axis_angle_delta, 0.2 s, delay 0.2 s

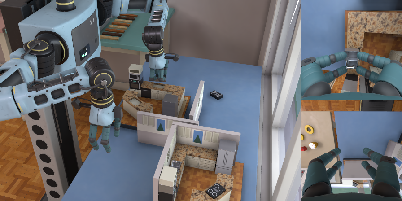R 327 -347 227, 0 0 -100, -2 100 0, 50, tips 19 -33 131, 19 33 131, -19 33 131, -19 -33 131. L 347 176 119, 9 15 -98, 6 -99 -15, 19, tips 19 17 108, 19 -17 108, -19 -17 109, -19 18 108. Base. Camera 662 -1007 894, -23 77 -59, 96 29 0

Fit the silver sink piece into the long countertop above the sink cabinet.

right position: 0.0 0.0 0.0; gripper: 5.1; thumb: 0.0 0.0 0.0; ring: 0.0 0.0 0.0
left position: -0.6 0.0 -2.2; rotation: 0.01 0.04 -1.00 2.4; gripper: 0.4; thumb: 0.0 -0.5 -0.3; index: 0.0 0.7 -0.4; middle: 0.0 0.8 -0.4; ring: 0.0 -0.7 -0.4
base: 0.0 0.0 0.0
